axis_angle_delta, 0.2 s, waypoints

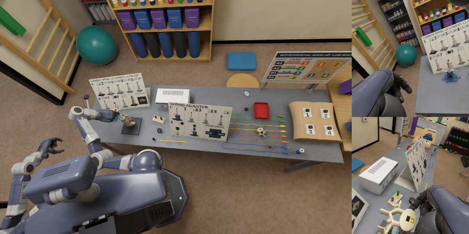R 536 -16 304, 34 -17 -92, -43 -90 1, 23, tips 15 20 125, 15 73 125, 7 44 63, -10 43 56, -22 42 51. L 423 332 344, 17 -26 -95, -98 0 -17, 30, tips 15 -16 124, 15 -78 125, 7 -43 74, -10 -40 66, -21 -39 59. Base. Camera -97 -386 1305, 42 -1 -91, -31 -94 -14

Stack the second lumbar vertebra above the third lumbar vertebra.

right position: 0.6 -0.9 -0.6; rotation: -0.29 -0.85 0.45 0.4; gripper: 0.9; thumb: 0.1 1.8 -0.4; index: 0.3 -1.8 -0.4; middle: 0.0 0.0 0.0; ring: 0.0 -0.1 0.1; little: 0.1 -0.1 0.1
left position: 0.0 0.0 0.0; rotation: -0.94 0.31 0.11 0.1; gripper: 3.0; thumb: 0.0 0.0 0.0; middle: 0.0 0.0 0.0; ring: 0.0 0.0 0.0; little: 0.1 0.0 -0.1
base: 0.0 0.0 0.0
